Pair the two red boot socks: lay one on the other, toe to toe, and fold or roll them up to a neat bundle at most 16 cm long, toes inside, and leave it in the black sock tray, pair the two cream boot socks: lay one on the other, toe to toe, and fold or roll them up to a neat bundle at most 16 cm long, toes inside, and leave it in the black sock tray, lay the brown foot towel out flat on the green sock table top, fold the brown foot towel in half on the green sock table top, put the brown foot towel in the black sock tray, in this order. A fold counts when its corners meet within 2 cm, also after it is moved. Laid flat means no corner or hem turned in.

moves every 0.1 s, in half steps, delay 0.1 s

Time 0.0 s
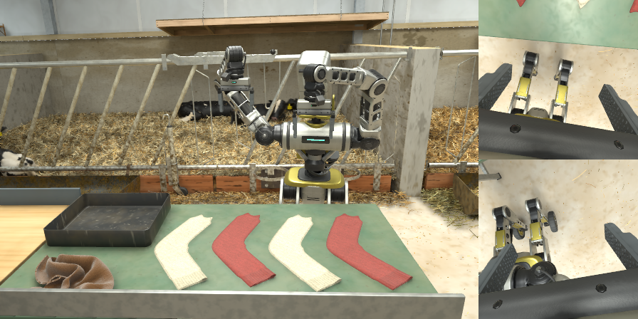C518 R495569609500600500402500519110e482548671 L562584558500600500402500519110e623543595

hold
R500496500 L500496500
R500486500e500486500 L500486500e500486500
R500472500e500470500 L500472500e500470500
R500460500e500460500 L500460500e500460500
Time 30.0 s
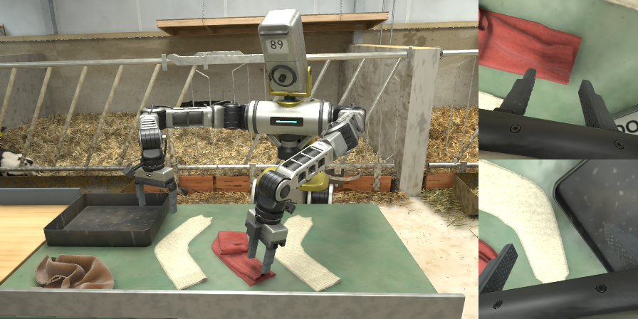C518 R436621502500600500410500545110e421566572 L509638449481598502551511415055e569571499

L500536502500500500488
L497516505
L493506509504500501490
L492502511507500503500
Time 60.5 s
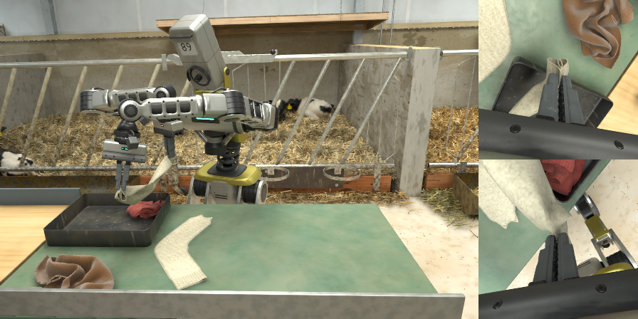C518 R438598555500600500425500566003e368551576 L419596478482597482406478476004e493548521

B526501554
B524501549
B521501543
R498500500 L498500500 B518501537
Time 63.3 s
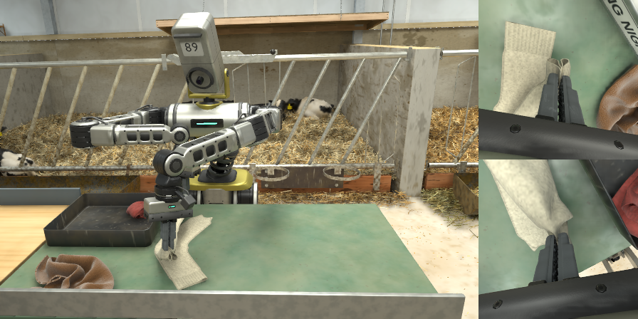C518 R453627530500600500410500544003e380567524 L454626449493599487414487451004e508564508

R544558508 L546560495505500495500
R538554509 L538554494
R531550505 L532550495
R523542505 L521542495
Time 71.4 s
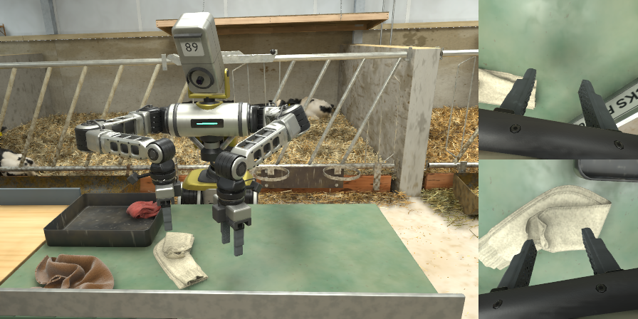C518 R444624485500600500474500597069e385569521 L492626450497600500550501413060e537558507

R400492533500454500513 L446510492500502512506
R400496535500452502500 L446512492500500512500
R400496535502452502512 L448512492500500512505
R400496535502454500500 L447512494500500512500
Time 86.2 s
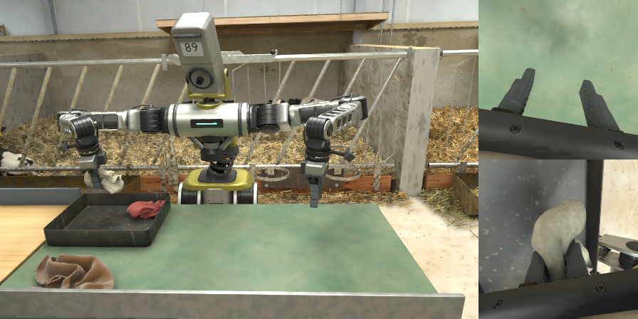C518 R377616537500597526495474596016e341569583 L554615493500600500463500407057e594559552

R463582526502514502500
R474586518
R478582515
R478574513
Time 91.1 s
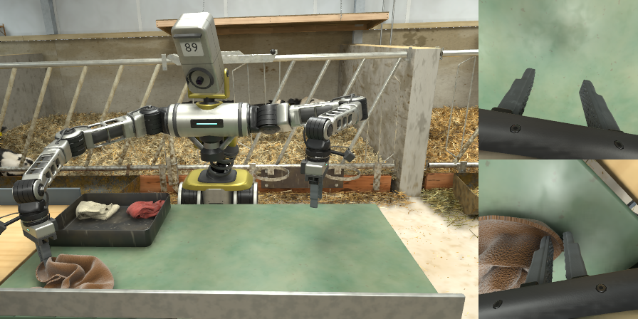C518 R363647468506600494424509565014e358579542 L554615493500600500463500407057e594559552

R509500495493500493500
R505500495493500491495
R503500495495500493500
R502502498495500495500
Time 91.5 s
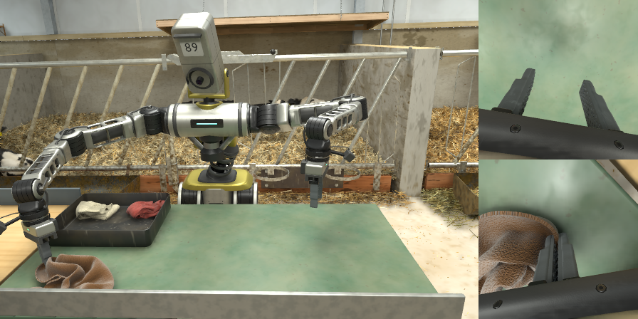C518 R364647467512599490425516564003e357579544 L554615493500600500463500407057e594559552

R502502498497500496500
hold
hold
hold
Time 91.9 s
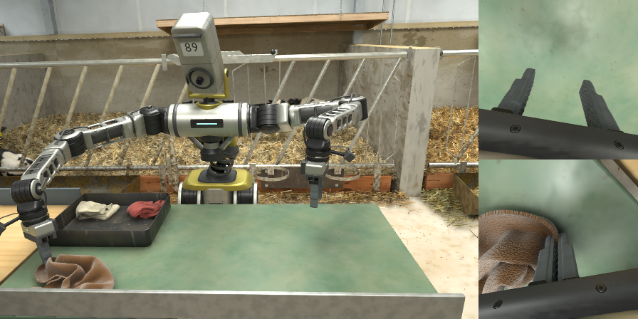C518 R365647467514598488425518564003e356580544 L554615493500600500463500407057e594559552

R502472500500500502500
R506440499501502504500
R508404501503502506500
R510382501505502505500
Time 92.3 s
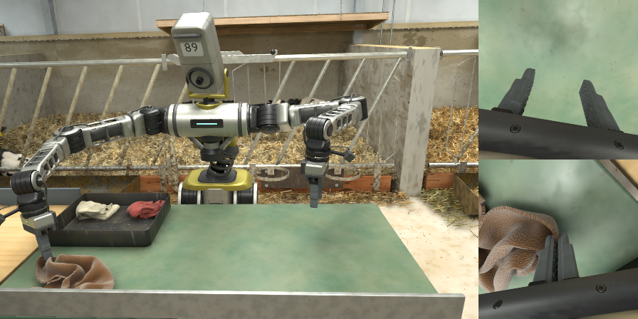C518 R365638467512599489425516565003e356577545 L554615493500600500463501407057e594559552

R510366499503504508500
R514360500503504510500e512438486
R516356500505504507500e522432483
R520356501503504508500
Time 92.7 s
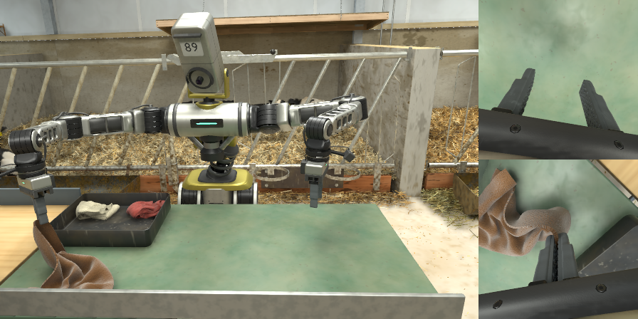C518 R368609467506599491426510567003e357566543 L554615493500600500463500407057e594559552

R531360502501502508500
R543362504499502506500
R557364506497502505500
R572368508494502503500e547426489
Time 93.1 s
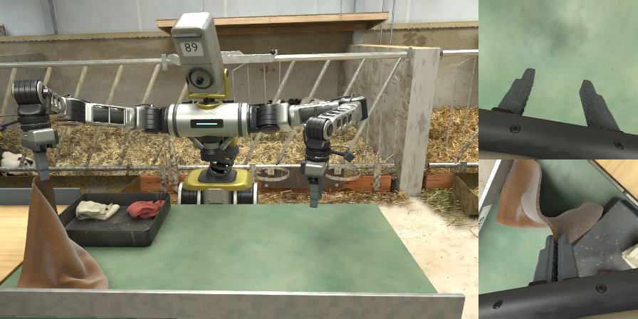C518 R375579468501600491427507568003e363552539 L554615493500600501463501407057e594559552

R590378509490502501500e549416501
R603386511488502500500e552416508
R615394513486500498500e554426508
R623402512483500494500e557440504
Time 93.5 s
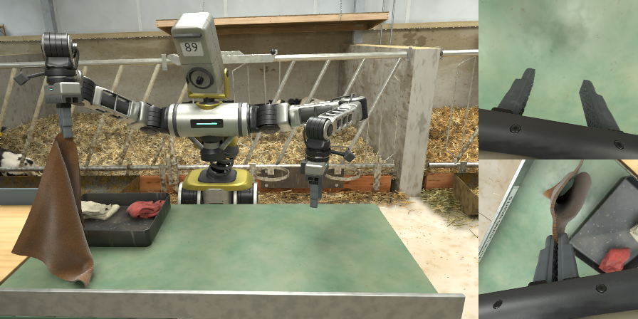C518 R395553470500599483428511569003e374535539 L554615493500600500463501407057e594559552

R631414511483500492500
R637424510484498490500
R645438507484496486500
R650454504485496482500
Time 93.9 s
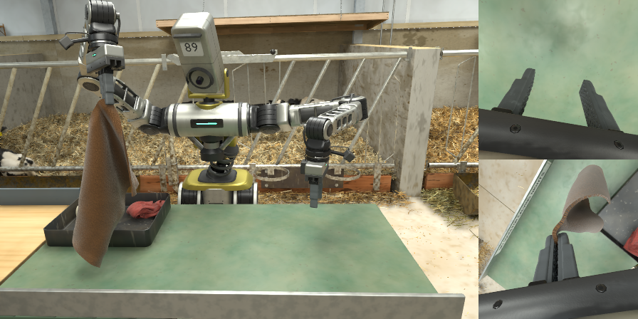C518 R424535472506596472428524566003e388524538 L554615493500600501463501407057e594559552

R654474499487496478500
R655488497486494474500
R655498495488492471500e553498488
R655504495488492471500e556504486
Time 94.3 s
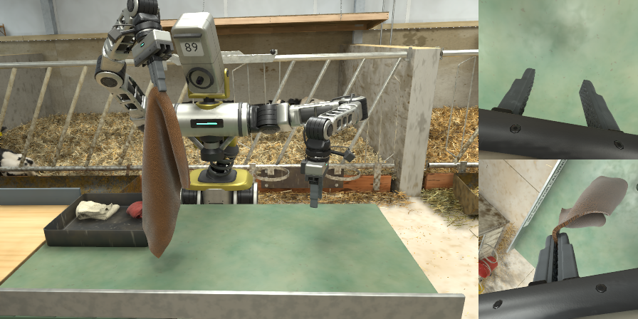C518 R457530472522590463432542560003e402521536 L554615493500600501463501407057e594559552

R655506495490492471500e562514481
R651512498490492473500
R637526508497494478500
R617544525508494487500
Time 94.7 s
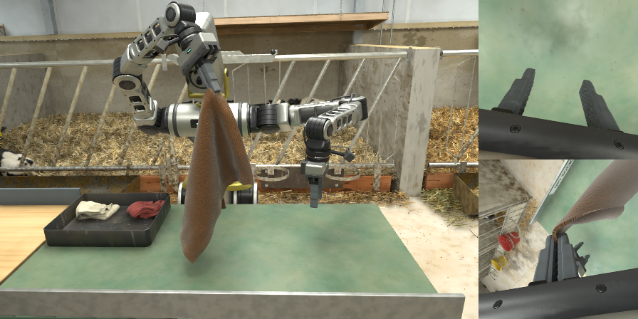C518 R490532472541582459438558553003e416523532 L554615493500600501463501407057e594559552

R580576551524496500500
R545602572538496513500
R523616584546496522500
R513618589550496523500
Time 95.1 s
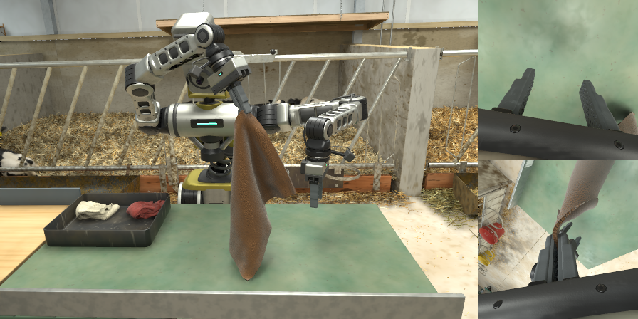C518 R505549484540589478435544562003e425528529 L554615493500600500463501407057e594559552

R511618589550496525500
R504616584546496524500
R480608570537496519500
R449600552528498510500e447544469
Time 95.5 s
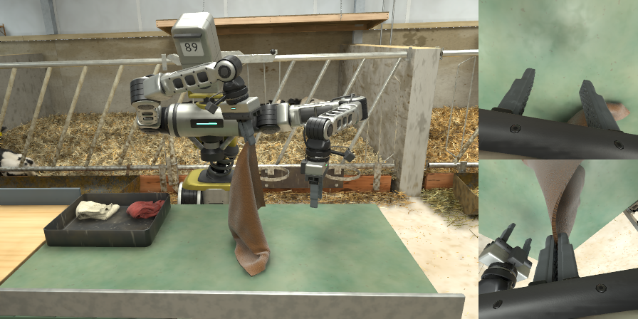C518 R507575502523597511429509570003e430537524 L554615493500600500463500407057e594559552

R420588532517500504500e409538475
R404578518510500499500e390538482
R399576511506500497500e388538492
R400578509504500497500
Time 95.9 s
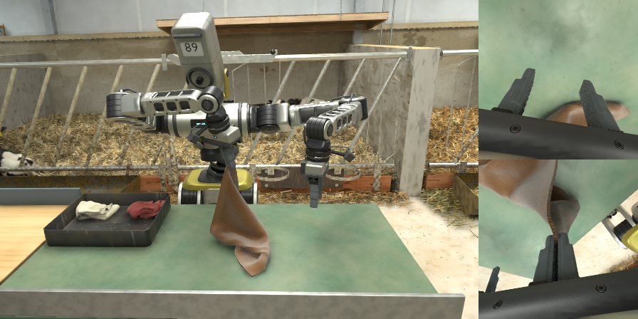C518 R490593509522595522428500570003e412546519 L554615493500600500463500407057e594559552

R404582508504498497500
R408584508504498497500
R410588507504500497500
R412590507
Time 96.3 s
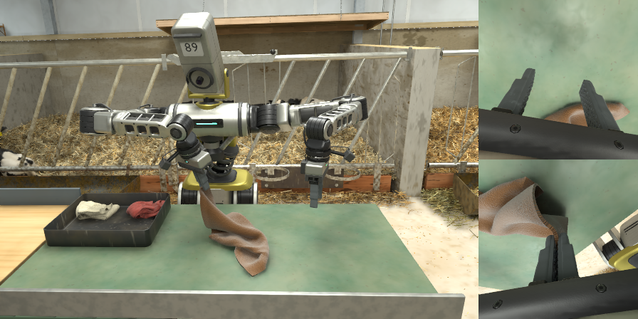C518 R469611511524594524428501569003e390556520 L554615493500600501463500407057e594559552

R414590507504500499500
R420584506504500499500
R434568506e452532529
R454550503502500498500e467518523
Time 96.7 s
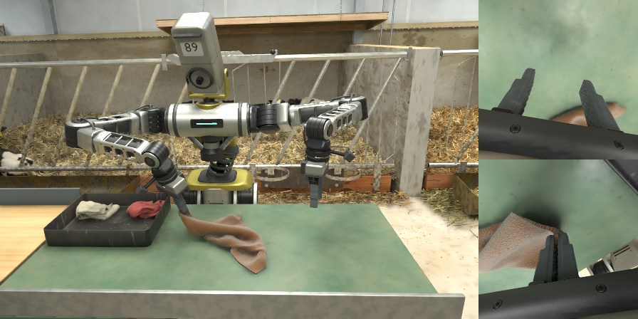C518 R452630512526593526428500570003e374567527 L554615493500600500463500407057e594559552

R476526502
hold
R498500500
hold
hold
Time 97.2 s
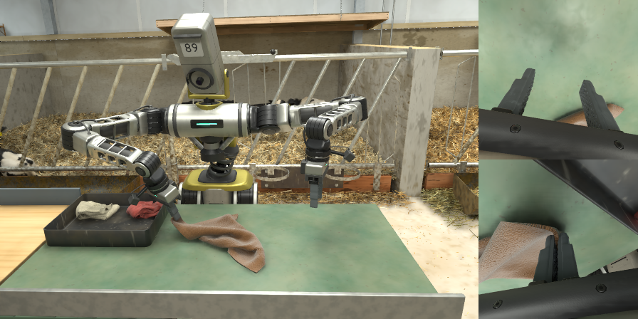C518 R447635513526593527428500570003e370570530 L554615493500600500463500407057e594559552

L483504511500504502500
L463510526501510504500
L439518541503516508500
L419524554503520510500e497496492
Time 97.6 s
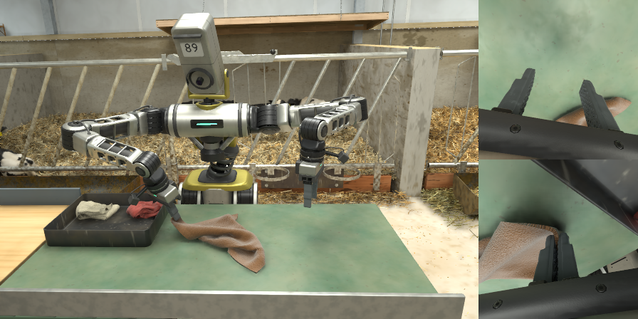C518 R447635512526593527428500570003e370570530 L548616496498600501458500409057e594559552

L403528567504524512500e491494483
R500500500 L394530574506528513500e486492472
L390532575506528515500e478486461
L388532575506528515500
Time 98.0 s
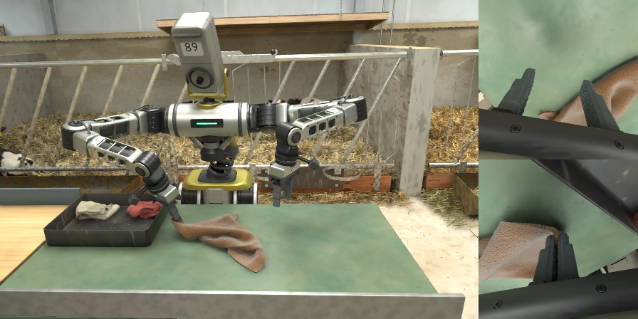C518 R447635512526593527428500570003e370570530 L527622511490599505442499419057e593558549

L388532577506528513500
L390532575506528513500
L397528568504526514500
L410524560504522514500e435496431
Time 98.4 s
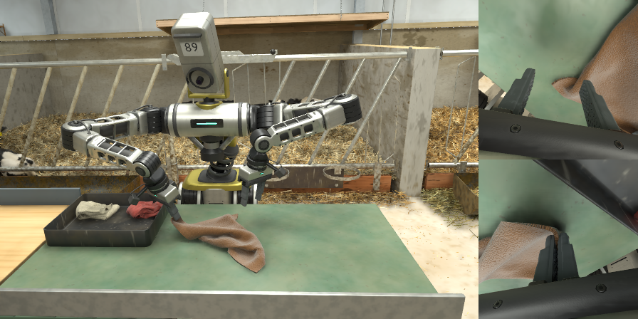C518 R447635512526593527428500570003e370570530 L501630529482598513425495434057e580555530

L432518546503516510500
L456514531503510506500
L478508513501506504500
L492502503
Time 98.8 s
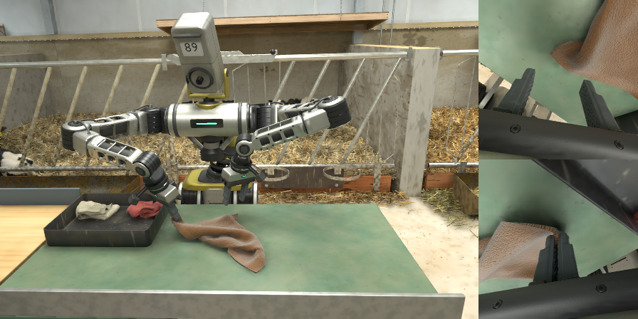C518 R447635512526593527428500570003e370570530 L491633536479596516420493440057e571555522

hold
hold
L502516500500500500490
L506534501500500500477
L509550503
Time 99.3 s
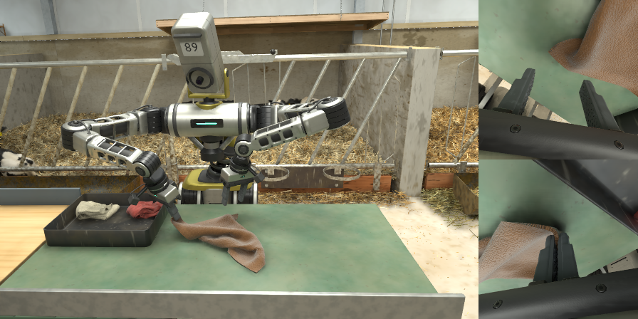C518 R447635512526593527428500570003e370570530 L491634536479596516420492441053e570556521

L509554503500502500500
L506546501
L502532500500500500493
L498516498498500502500e495506497
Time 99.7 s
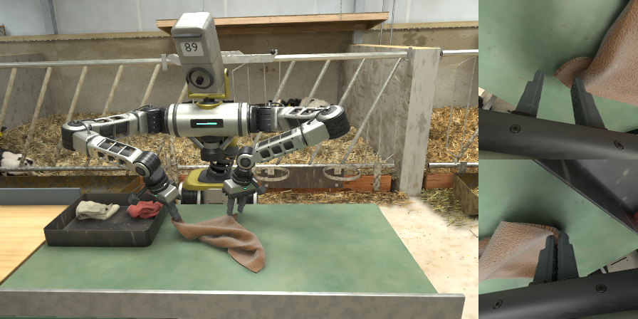C518 R447635512526593527428500570003e370570530 L493645536479596517419493441027e570564520

L493504495498500502493e495500497
L493500495498500502500e500498498
L495502495497500505492e502500502
L495502495495500507500
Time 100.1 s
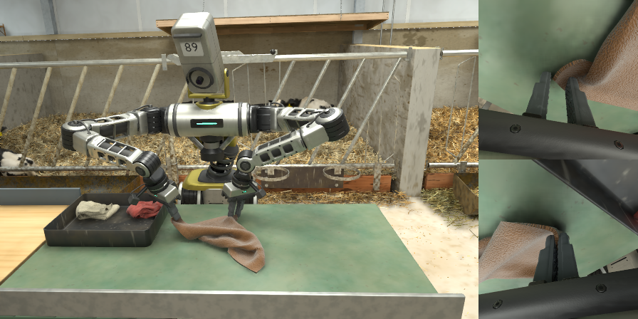C518 R447635512526593527428500570003e370570530 L492646536477596516420491441020e569563519

L493500495495500507496
L493502495493500509500
L493502495492500511495
hold
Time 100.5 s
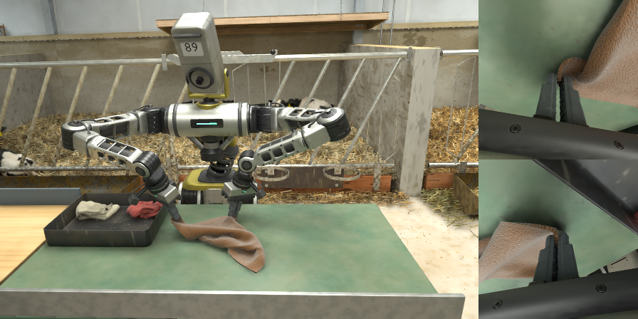C518 R447635512527593527428500570003e370570530 L490646535472595512420484442007e571564521

L498502498499500504500
hold
hold
hold
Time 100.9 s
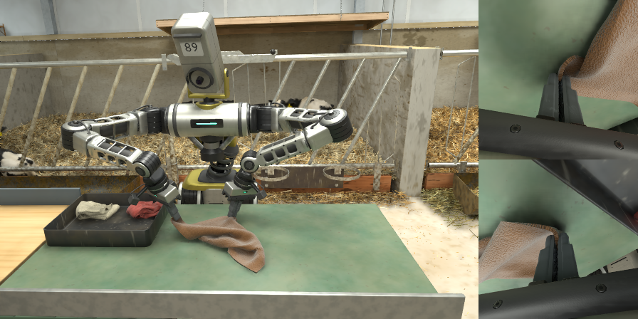C518 R447635512526593527428500570003e370570530 L490646534468594509421479443003e573565522

R501490496500500502500 L502486488502498498500
R501476490 L506470473502496498500
R501458482498502502500 L508448456503496495500
R500448476 L510432446507496493500
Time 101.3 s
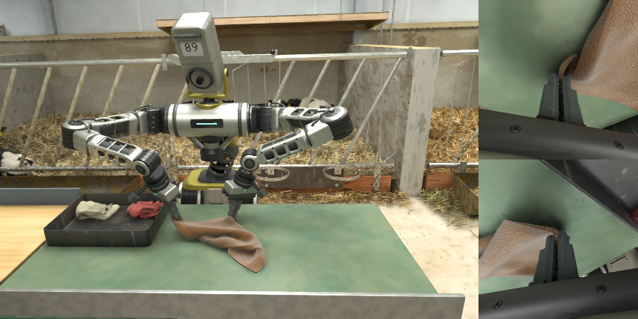C518 R447633512526593527428500570003e370569530 L490643532469594510421480441003e574563523

R500440474498502502500 L511420436509494493500
R500436472496502503500 L512416431509494495500
R502434471496502503500 L512414431509494495500e497464509
R502434471498502502500 L512414431509494495500
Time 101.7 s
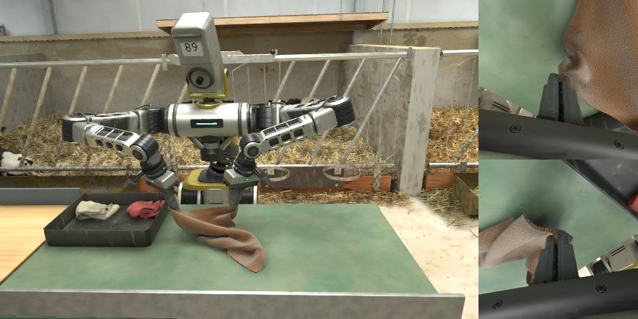C518 R447620506525594524429500571003e372563529 L493627518473595514423487438003e575555526

R501434467496504503500 L510416430507494493500
R500434462492504503500 L511416428503496493500
R499432456488502502500 L511416424499496496500
R503430449486502498500e518462497 L511418422495496497500e475468494
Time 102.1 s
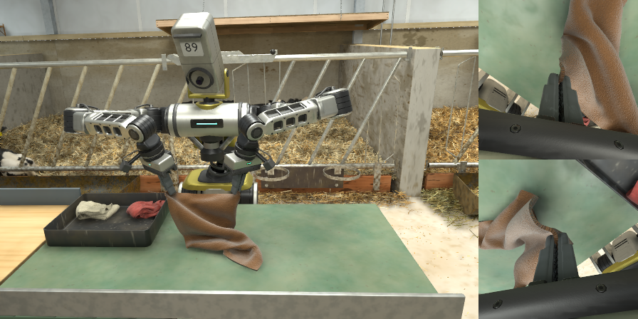C518 R447606499524595520431502572003e375557528 L495609503476596518425494434003e572548526

R501430439481502497500 L508418418490496498500e471464494
R500428431477502497500 L507420414484496498500e469468493
R501426423471502498500 L507420410480496501500e468474491
R502424415467502497500 L508420406476498502500e469474493
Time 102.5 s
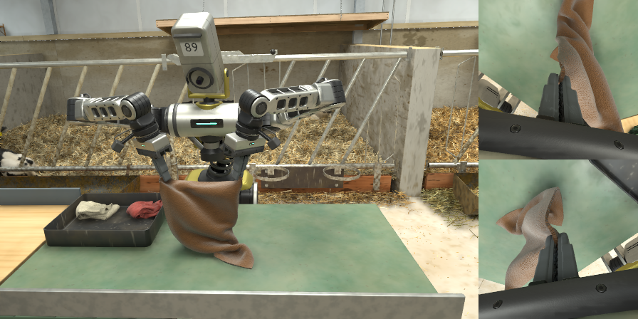C518 R447590486525596508432512572003e379549528 L497591486477597511427490433003e566542524

R502422407463502493500 L508422402472498502500e467476493
R501420401461500494500 L505422400468498503500e462476491
R499420401459500494500 L503420400466498503500
R501422401459502494500 L506420402466500505500
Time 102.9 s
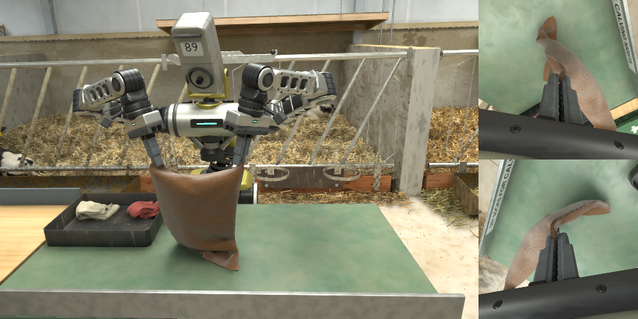C518 R448574467529594483433532567003e385543527 L499574465475597492428476435002e559536522

R501426409463502493500 L505426408468500505500
R500436419467500495500 L504436417472498502500
R501452437473500496500 L503452437478498501500
R500466458481502497500 L502468457486500502500
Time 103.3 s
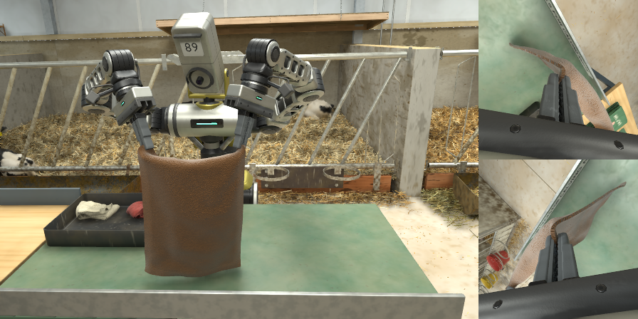C518 R448558447532585459435552556003e393539525 L500558446473592471429461442002e549533519

R501482480490502498500 L503484477492500501500
hold
hold
hold
